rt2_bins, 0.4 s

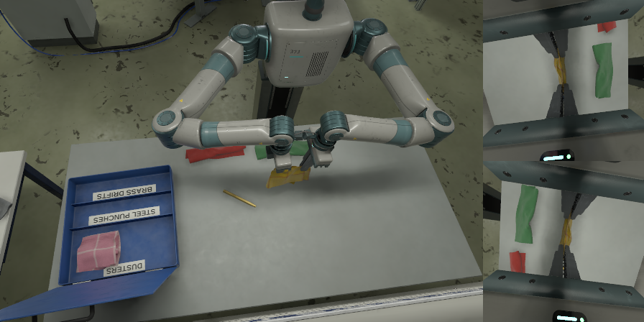R 503 -153 1086, 0 13 -99, 100 1 0, 3. L 504 -62 1087, 1 -11 -99, -100 -2 -1, 4. Base. Camera 939 -376 2045, -45 8 -89, 12 99 4

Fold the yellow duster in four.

0 109 129 118 128 134 128 255 110 129 118 128 134 128 255 128 128 128
